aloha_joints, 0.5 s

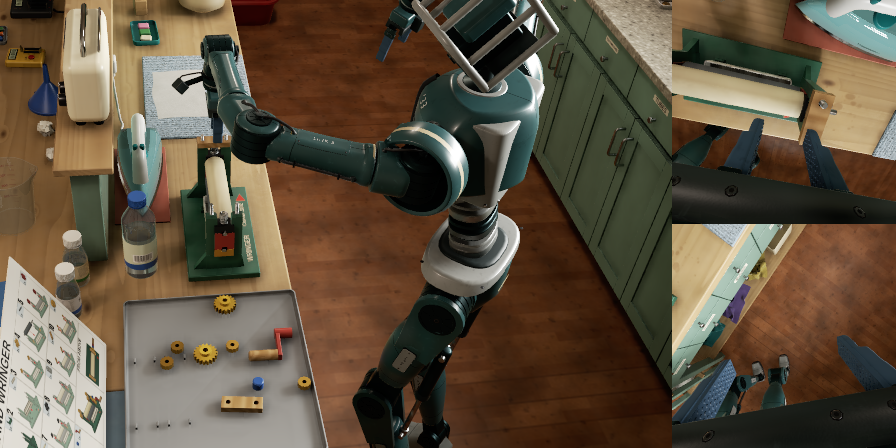R joints 132 75 -106 131 -78 93 -125, 357 -289 1193, 26 1 -96, 0 -100 -1, 110. L joints 98 28 -94 73 -83 91 -95, 560 160 1104, 1 0 -100, 65 -76 1, 44. Torso joints 485. Base. Camera -415 1521 2286, 33 -68 -65, -86 -50 9
[1.716, 0.491, -1.644, 1.275, -1.457, 1.594, -1.655, 0.40, 2.311, 1.313, -1.848, 2.278, -1.356, 1.624, -2.184, 1.00, 0.485, 0.000, 0.000, 0.000]

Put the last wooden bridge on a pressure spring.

[1.771, 0.917, -1.619, 1.726, -1.447, 1.660, -1.656, 0.40, 2.311, 1.313, -1.848, 2.279, -1.356, 1.624, -2.183, 1.00, 0.485, 0.000, 0.000, 0.000]
